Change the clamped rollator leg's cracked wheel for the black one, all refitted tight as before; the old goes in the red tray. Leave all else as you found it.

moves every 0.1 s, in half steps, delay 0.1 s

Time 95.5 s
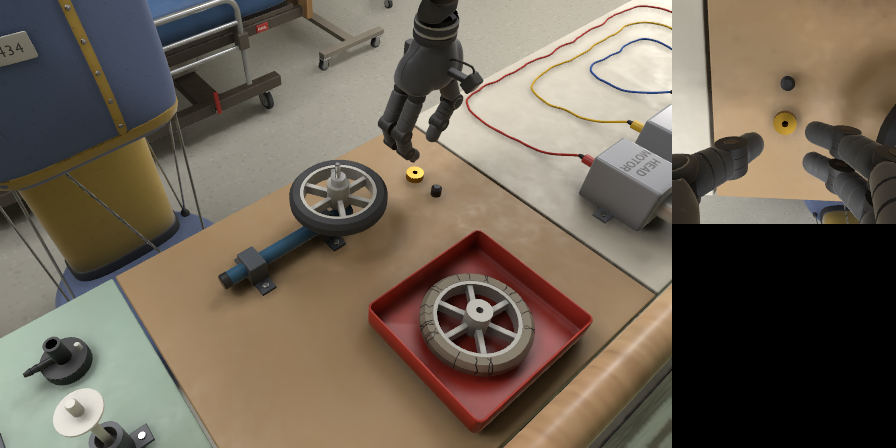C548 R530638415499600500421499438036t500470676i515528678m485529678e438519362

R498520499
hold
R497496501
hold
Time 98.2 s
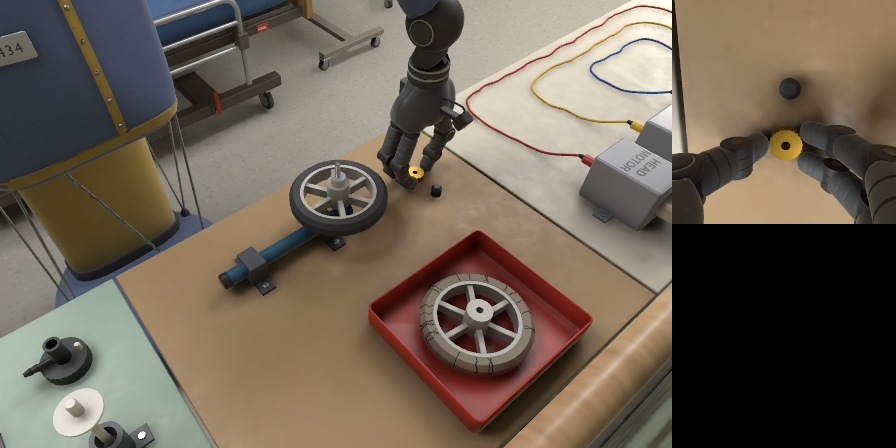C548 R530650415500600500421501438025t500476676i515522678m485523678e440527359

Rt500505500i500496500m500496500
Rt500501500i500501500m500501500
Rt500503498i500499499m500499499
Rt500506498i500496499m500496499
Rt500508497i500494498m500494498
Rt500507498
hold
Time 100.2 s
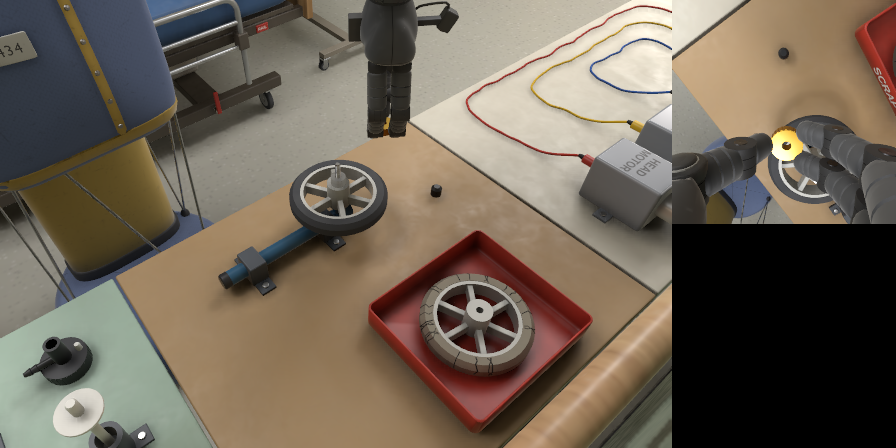C548 R509613398500600500514500401020t500478676i515520677m485520677e410488355

R428494444500450500500
R445502459500462500500
R468516476499478502500
R485526490499490502500
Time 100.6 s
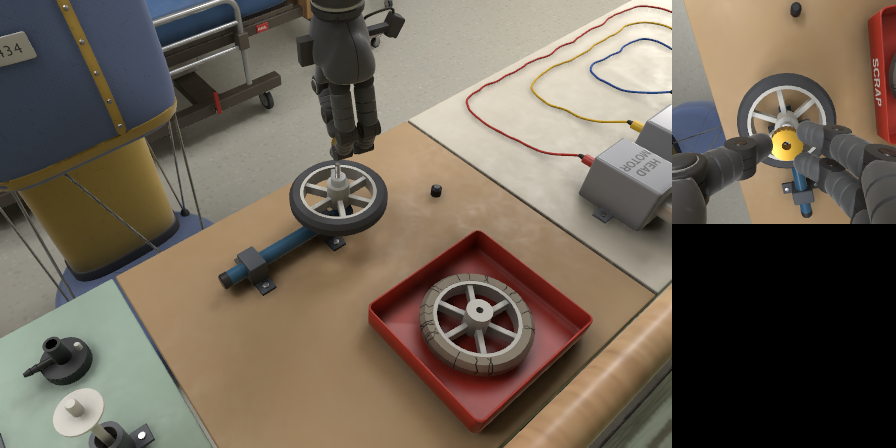C548 R497613388501600500542500409020t500478676i515520677m485520677e399483348

R496520500
hold
hold
hold
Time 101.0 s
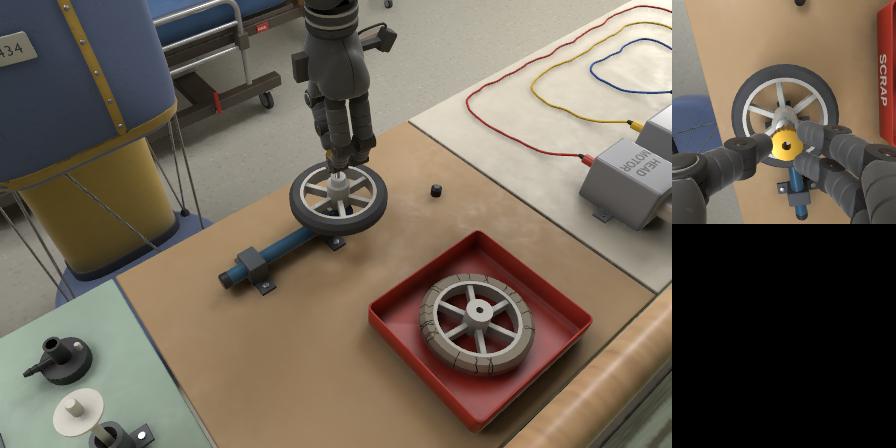C548 R496616388500600500543500410020t500478676i515520677m485520677e400484347

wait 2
R503498504
R503498506
hold
R501498503
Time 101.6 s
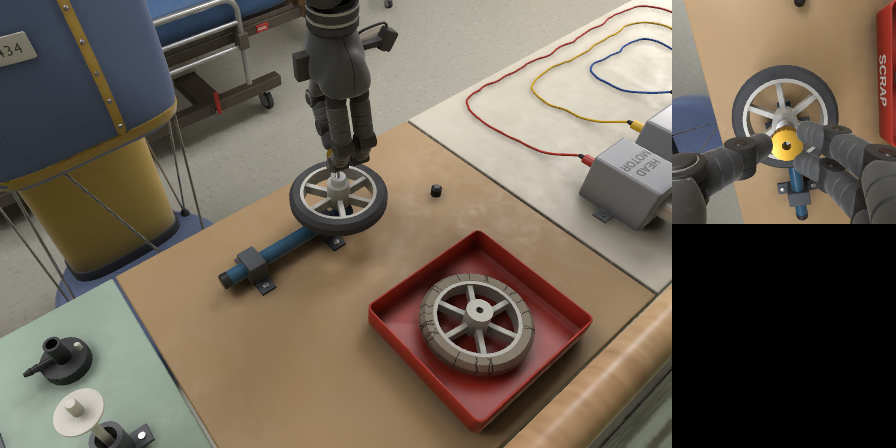C548 R497616388500600500543500410020t500478676i515520677m485520677e400484348

hold
hold
R499506502
R496512503
R497516501
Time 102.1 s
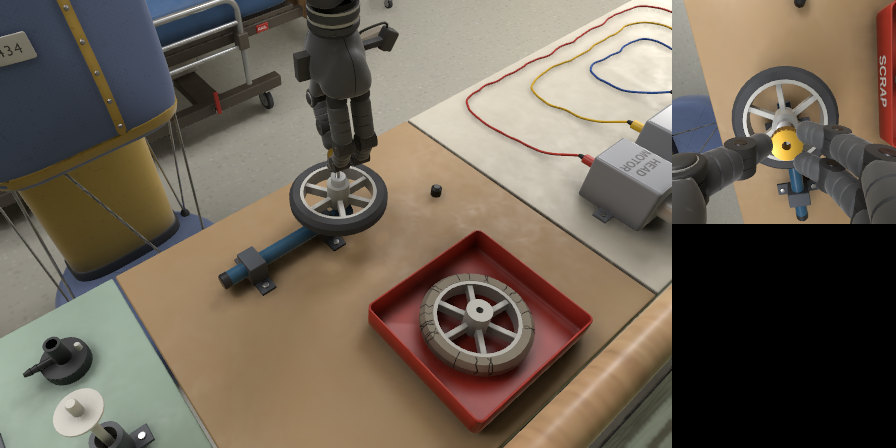C548 R497617388500600500543500410020t500478676i515520677m485520677e401485347

R499514502
R501508503
hold
hold
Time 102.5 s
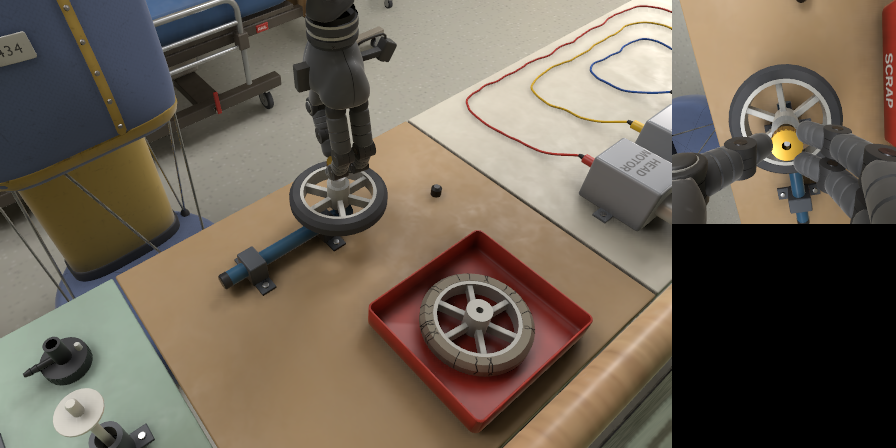C548 R496620388500600500543500410020t500478676i515520677m485520677e402486347

hold
R499504502t500510497i500491498m500492498
R499512502t500513495i500490497m500490497
R499516502t500513495i500489497
R501512503500502500500t500514495i500489496m500490497
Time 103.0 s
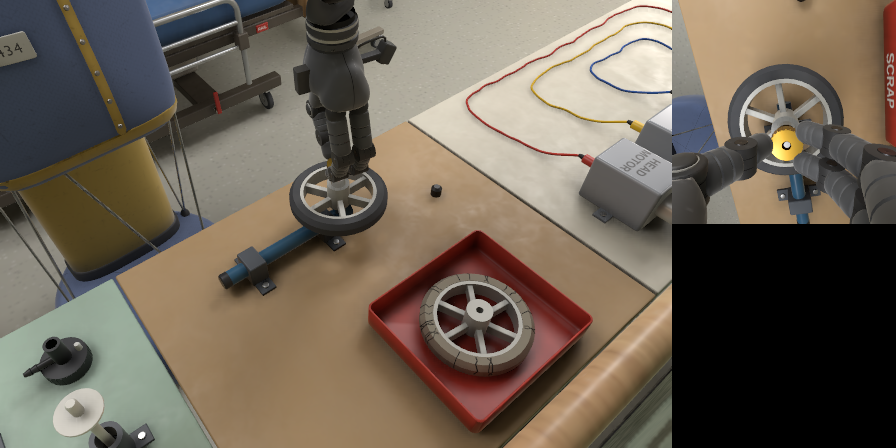C548 R496621388500600500543500410019t500479676i515520678m485519677e402487346

R501506503500518500500t500513495
R501500503500540500500m500491497
R501500503500568500500
R503500504500590500500t500511496i500491497m500492497
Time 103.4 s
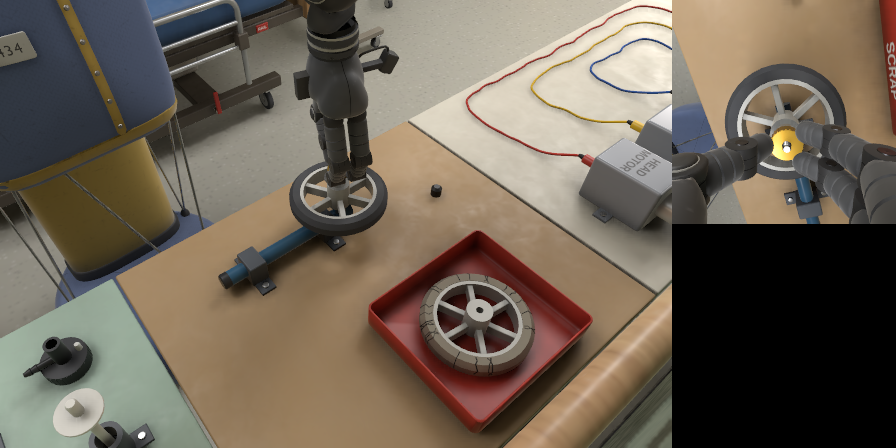C548 R496623388500600500525500403018t500479676i515520678m485519677e403491343

R503500504499602502500e513536473
R504500502499604502500
R504500502499604502500
R502500501500604500500
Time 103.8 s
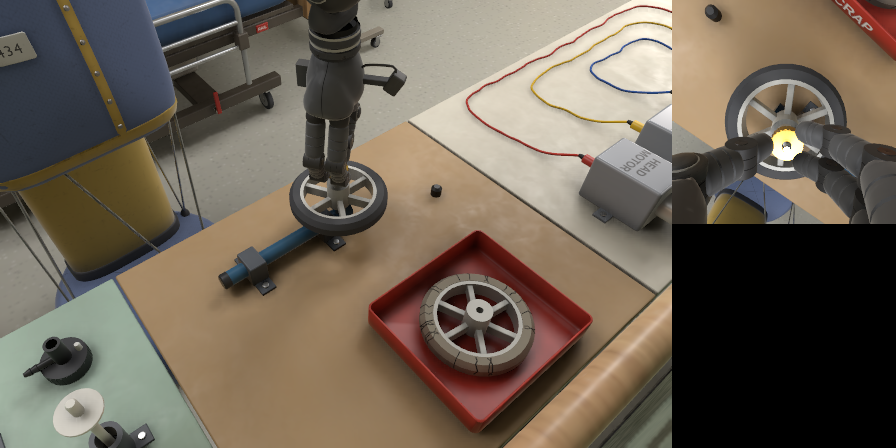C548 R497623388500600500453500412018t500479676i515520678m485519677e405499336

R502500501498602499500e509534475
R502500501497602501500
R502500501499604502500
R500500500500604500500
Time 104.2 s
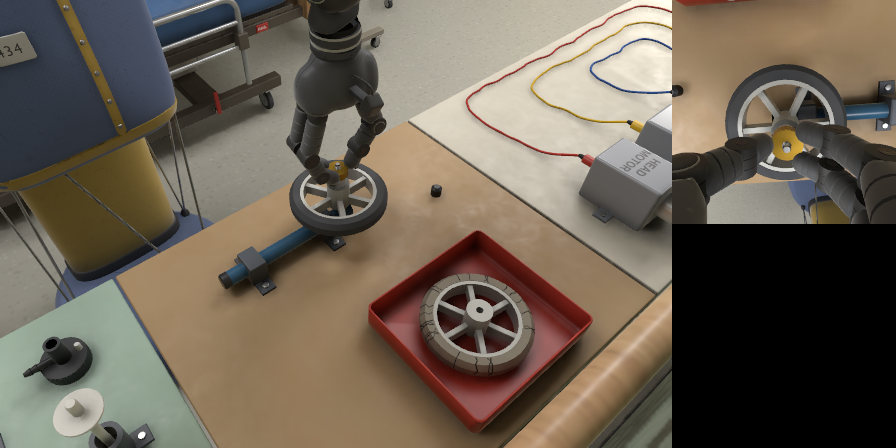C548 R497623388500600500406500466018t500479676i515520678m485519677e407506331

R501500498500604500500t500512496i500490497e509534480
R500500500499604502500
R500500500499602502500
R498500499499602502500t500511496
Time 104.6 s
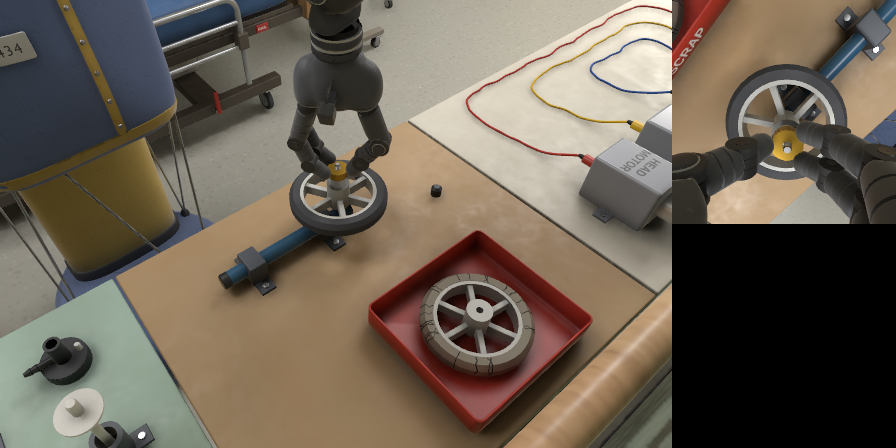C548 R497623387500600500408500540018t500479676i515520678m485519677e408513327

R497500501500604500500e507532483
R497500501500602500500t500510497m500492498
R497500501499600502500i500491497
R497502501499598502500t500509497m500493498e508526490
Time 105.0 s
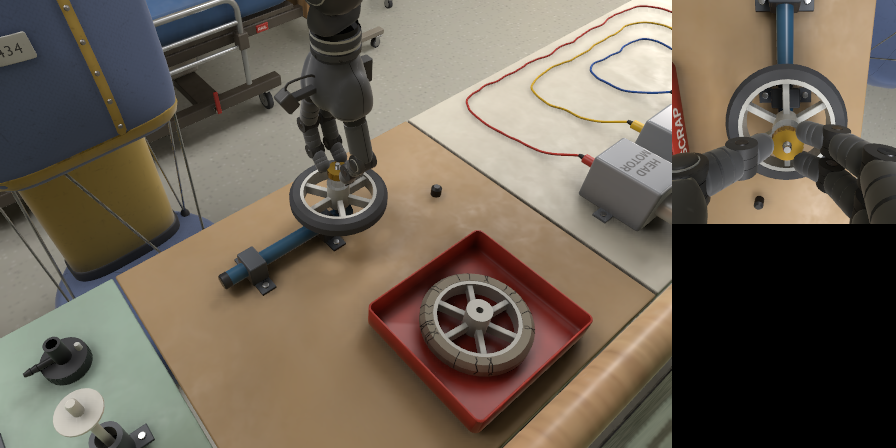C548 R497623387500600501459500591018t500479676i515520678m485520678e409519323

R496502503499596502500t500508497i500492497m500494498e500494504
R496500503499592502500t500507498i500493498e497490505
R496500503499590502500t500506498i500494498m500495499
R498502504500590500500i500493498e504514493
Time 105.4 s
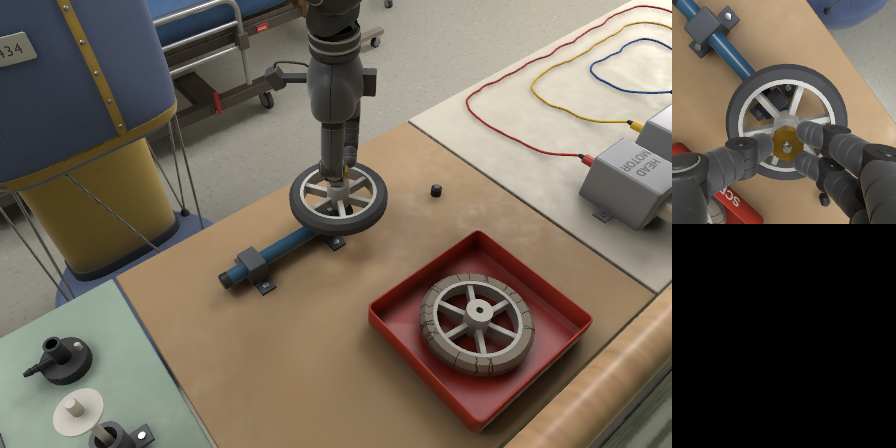C548 R497623387500600500526500596019t500479676i515520678m485520678e409519323

R496500503500592500500i500494498e498490504
R498500504498596499500t500506498m500496499
R498502504500596500500t500505498i500494498e503514495
R498502504500594500500e499498502
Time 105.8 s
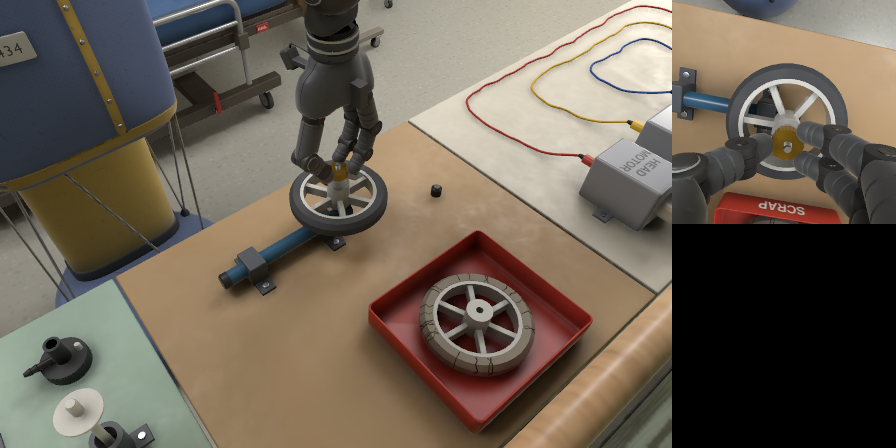C548 R496623387500600500581500558019t500478676i515520678m485520678e409519323

R498500504500592500500t500506498i500493498m500495498e499490506
R500500504499580502500t500509497i500491497m500493497e501490507
R500500504500560500500t500510496i500490496m500492497e498484508
R500500504500538500500t500505498i500495498m500496499e495474513
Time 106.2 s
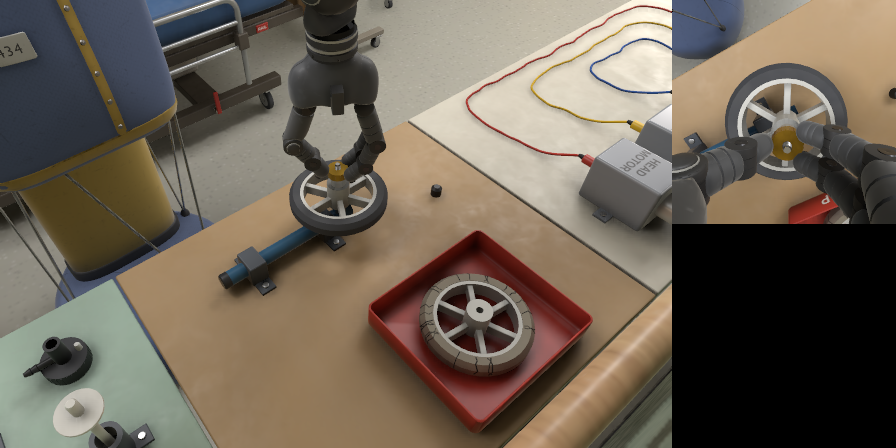C548 R496623387500600500600500501018t500479676i515520677m485519677e409516325

R498500504500522500500t500499500i500501500m500501500e493476512
R501500503500500500500t500498500i500502500m500502500e493470517
R501500503500474500500t500497500i500503500m500503500e494468519
R502498501500444500500t500496500i500504500m500504500
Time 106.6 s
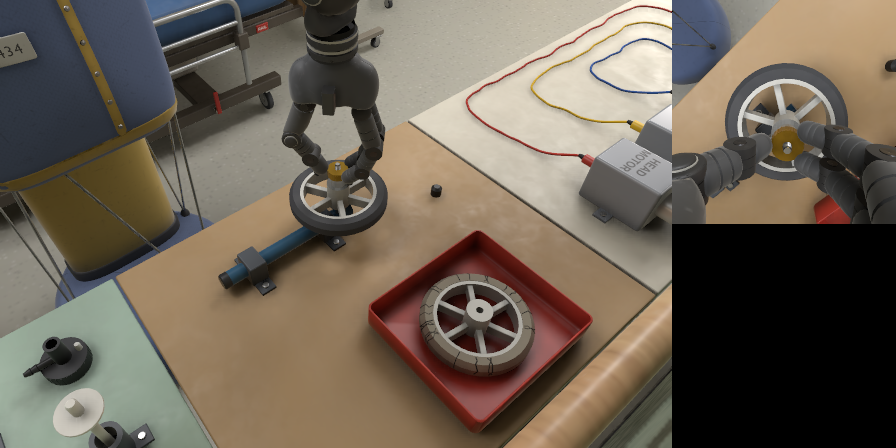C548 R496623387500600500600500492023t500477676i515522678m485521678e407509329

R501498503500418500500t500496500i500504500m500506500e496476516
R501496503500402500500m500504500
R501498503500398500500e495468522
R502498501501400498500
